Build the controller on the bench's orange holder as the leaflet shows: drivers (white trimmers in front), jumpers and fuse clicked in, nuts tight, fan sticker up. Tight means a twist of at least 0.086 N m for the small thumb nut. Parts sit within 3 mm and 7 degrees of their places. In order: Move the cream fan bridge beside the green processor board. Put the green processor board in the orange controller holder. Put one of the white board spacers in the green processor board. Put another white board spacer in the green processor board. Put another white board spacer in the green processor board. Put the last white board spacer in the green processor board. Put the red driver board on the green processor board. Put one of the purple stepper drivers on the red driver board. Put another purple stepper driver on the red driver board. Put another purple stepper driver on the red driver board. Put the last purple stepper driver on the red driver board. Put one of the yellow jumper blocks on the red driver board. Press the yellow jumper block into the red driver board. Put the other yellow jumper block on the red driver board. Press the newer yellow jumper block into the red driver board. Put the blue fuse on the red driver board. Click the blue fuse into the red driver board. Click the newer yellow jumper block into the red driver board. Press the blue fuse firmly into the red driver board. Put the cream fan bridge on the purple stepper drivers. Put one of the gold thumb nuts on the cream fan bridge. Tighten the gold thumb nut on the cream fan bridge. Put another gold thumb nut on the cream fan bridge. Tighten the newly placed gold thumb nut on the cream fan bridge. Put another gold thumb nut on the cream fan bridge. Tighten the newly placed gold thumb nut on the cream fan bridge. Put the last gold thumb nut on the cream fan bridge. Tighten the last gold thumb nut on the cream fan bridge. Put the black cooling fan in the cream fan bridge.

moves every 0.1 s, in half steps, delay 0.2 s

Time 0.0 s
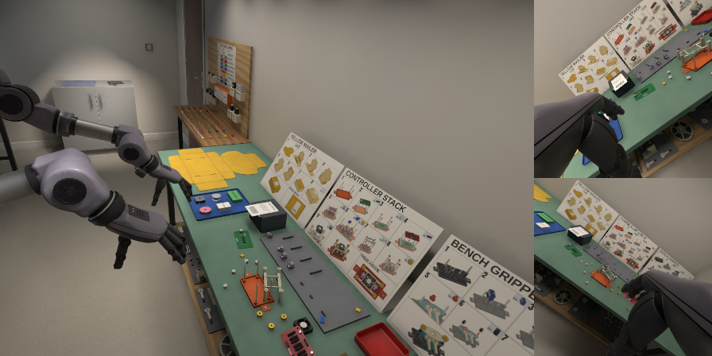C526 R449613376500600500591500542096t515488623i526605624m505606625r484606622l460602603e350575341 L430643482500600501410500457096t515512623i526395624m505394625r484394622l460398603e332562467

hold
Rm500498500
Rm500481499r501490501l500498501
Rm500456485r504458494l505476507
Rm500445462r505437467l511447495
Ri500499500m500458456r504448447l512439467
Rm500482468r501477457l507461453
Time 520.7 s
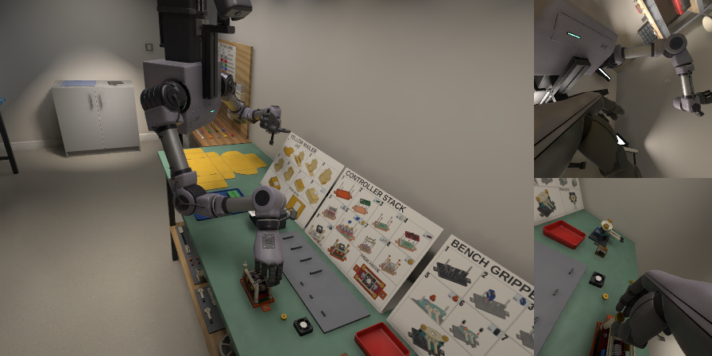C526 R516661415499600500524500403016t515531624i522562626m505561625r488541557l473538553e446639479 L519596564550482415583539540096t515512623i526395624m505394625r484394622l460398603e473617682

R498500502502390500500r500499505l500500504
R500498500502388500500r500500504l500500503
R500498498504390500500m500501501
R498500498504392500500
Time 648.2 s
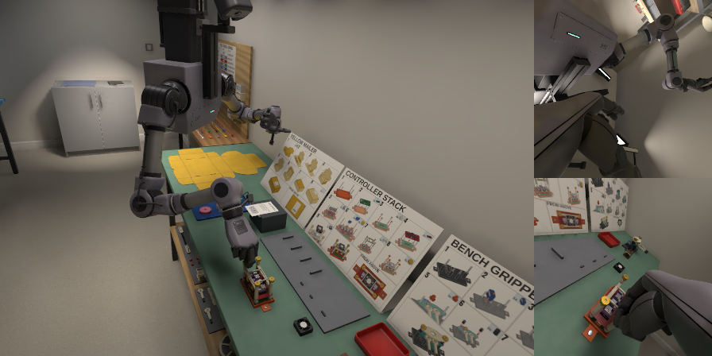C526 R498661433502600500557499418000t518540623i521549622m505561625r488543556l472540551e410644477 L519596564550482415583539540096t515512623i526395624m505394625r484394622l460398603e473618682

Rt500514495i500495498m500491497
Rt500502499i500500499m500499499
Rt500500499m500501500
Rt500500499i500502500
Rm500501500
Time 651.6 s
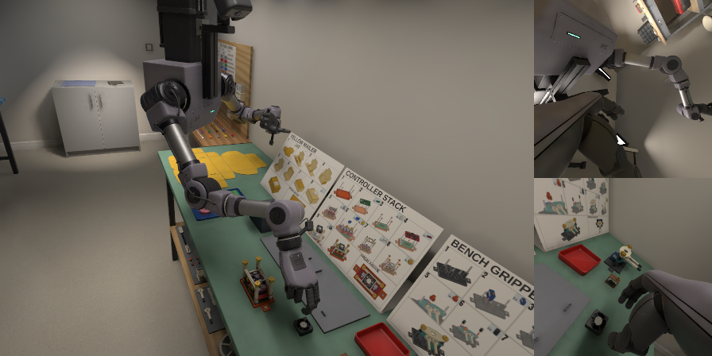C526 R535658394501600500544499410048t515516624i523578625m505578625r489540566l473537559e460625466 L519596564550482415583539540096t515512623i526395624m505394625r484394622l460398603e473618682

R500554500498502498500
R500540500
R500526500
hold
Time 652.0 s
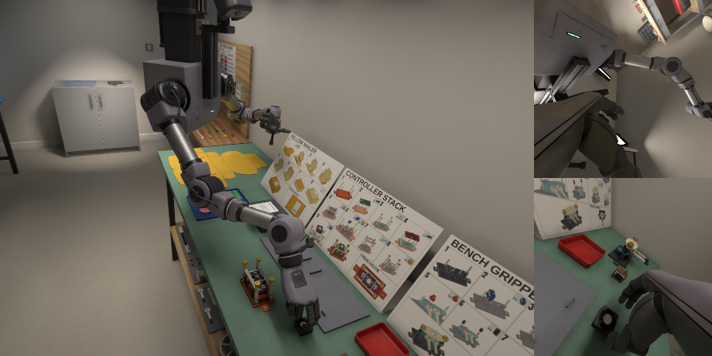C526 R536670393501600499543498410048t515516624i523578625m505578625r489540566l473537559e462624467 L519596564550482415583539540096t515512623i526395624m505394625r484394622l460398603e473618682

hold
R500500500
hold
R502502500
R506512501
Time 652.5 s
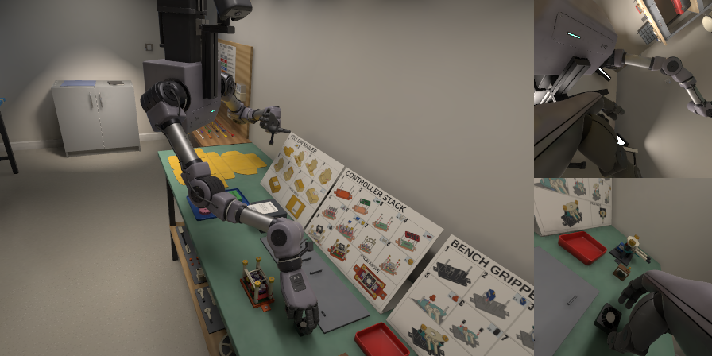C526 R536673393501600498543498410048t515516624i523578625m505578625r489540566l473537559e462624468 L519596564550482415583539540096t515512623i526395624m505394625r484394622l460398603e473618682

R512522501
R512524501
R508518501t500502500i500499500m500499500
R502512502t500506500i500495500m500495500
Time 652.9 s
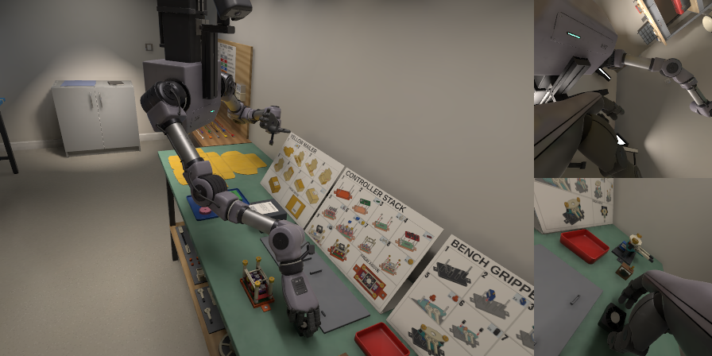C526 R538676393501600499543498410048t515516624i523578625m505578625r489540566l473537559e464623468 L519596564550482415583539540096t515512623i526395624m505394625r484394622l460398603e473618682

R500506500
Ri500496500m500495500
R502500500t500504500i500496500m500495500
Rt500499500i500496500
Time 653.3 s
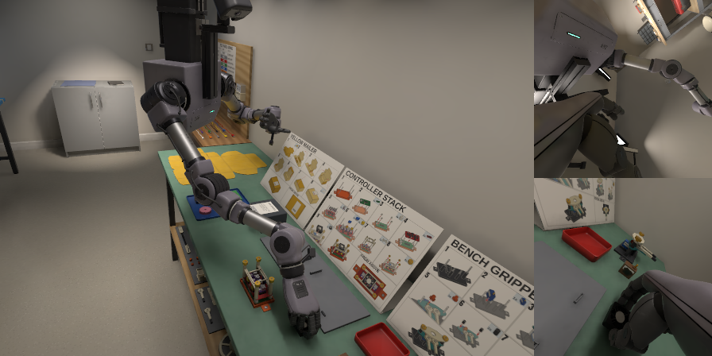C526 R538678393501600498543498410039t515520624i523574625m505574625r489540566l473537559e466622469 L519596564550482415583539540096t515512623i526395624m505394625r484394622l460398603e473618682

Rt501500500i500501500m500499500
Rt501506499i500499500m500498499l500500499
Rt501514498i500497500m500497499r500500497l500500498
Rt501516497i500494499m500494498l500500497
Rt500514497i500493499r500500497
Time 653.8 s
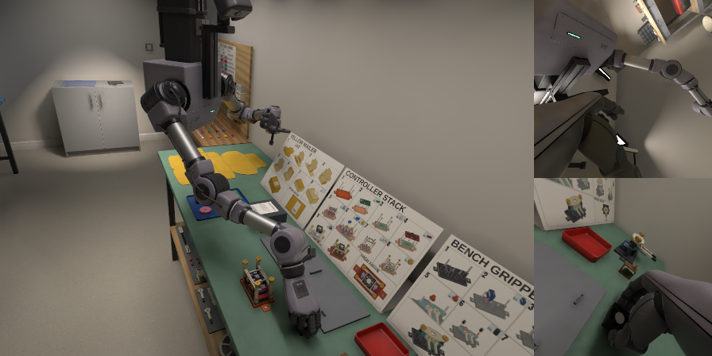C526 R539678393501600498543498410038t515520624i523573625m505572625r489540566l473537559e466622469 L519596564550482415583539540096t515512623i526395624m505394625r484394622l460398603e473618682

Rt500514497i499491498m500492498r500500497l500500498
Rl500500498
Rt501514497r500500497l500500498
Ri499493499m500492498r500501497l500500498
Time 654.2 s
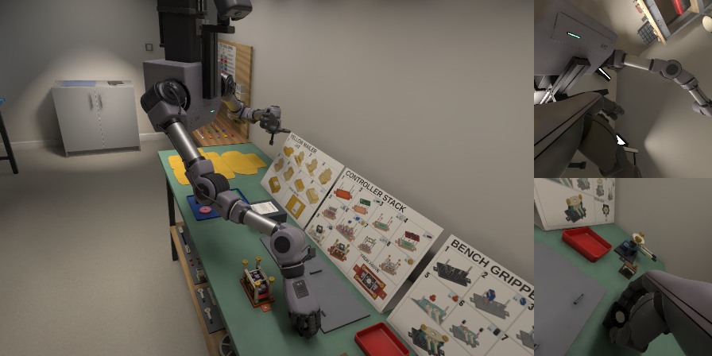C526 R539678393501600498543498410035t515522624i523573625m505573625r489540562l473537556e466622469 L519596564550482415583539540096t515512623i526395624m505394625r484394622l460398603e473618682

R500490500
R498476500500498502500t502514497r500501498l500501498
R493456505500492502500
R485440512500482500500r500501498l500501498
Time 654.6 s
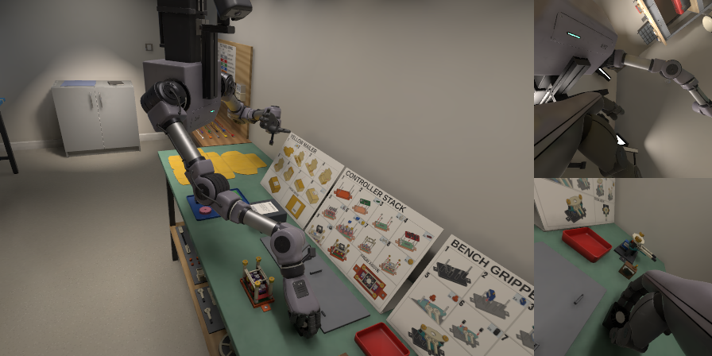C526 R539677393501600498543498410035t514522624i523573625m505572625r488541558l473537554e466622469 L519596564550482415583539540096t515512623i526395624m505394625r484394622l460398603e473618682

R474430521500466500500
R463426531500452500500
R456430538500442500500r500501499l500501499
R453442544502434500500
